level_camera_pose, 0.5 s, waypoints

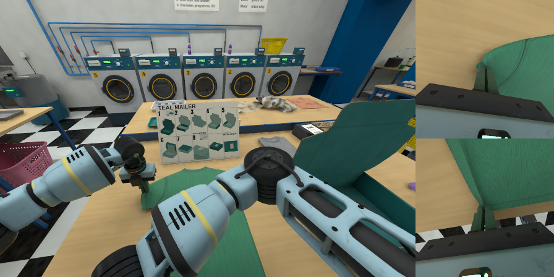R -131 499 41, -3 100 -1, 99 3 13, 4. L -253 490 343, -1 100 -1, 99 1 13, 3. Base. Head -8 35. Camera 521, 0 57 82, 100 0 0
R467625260497600499599503513004 L437623336499600499599501513003 B500500500 E500500

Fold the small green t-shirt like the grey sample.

R468621260492600499599508513000 L439615336498600498599502513000 E500501
